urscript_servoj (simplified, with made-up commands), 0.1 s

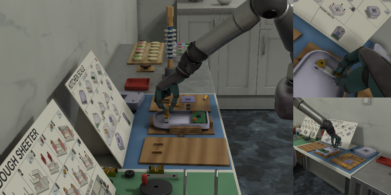R joints -64 53 -64 115 -75 -38 101, 528 145 58, -2 0 -100, 96 26 -2, 8, tips 16 35 124, 23 56 124, 6 59 125, -10 43 56, -22 41 51. Torso joints 638. Base. Camera 60 1636 641, 33 -89 -33, -94 -34 -2
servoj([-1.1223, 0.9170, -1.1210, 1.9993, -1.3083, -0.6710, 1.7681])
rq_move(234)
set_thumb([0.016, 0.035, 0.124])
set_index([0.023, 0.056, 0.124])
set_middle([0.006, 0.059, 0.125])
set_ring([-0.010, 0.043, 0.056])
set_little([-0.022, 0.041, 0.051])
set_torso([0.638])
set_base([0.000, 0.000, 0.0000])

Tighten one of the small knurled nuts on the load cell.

servoj([-1.2379, 0.9493, -1.1473, 1.9902, -1.5380, -0.4521, 2.3577])
rq_move(255)
set_thumb([0.019, 0.041, 0.122])
set_index([0.022, 0.053, 0.123])
set_middle([0.006, 0.051, 0.122])
set_ring([-0.011, 0.044, 0.055])
set_little([-0.021, 0.041, 0.052])
set_base([0.000, 0.000, -0.0002])
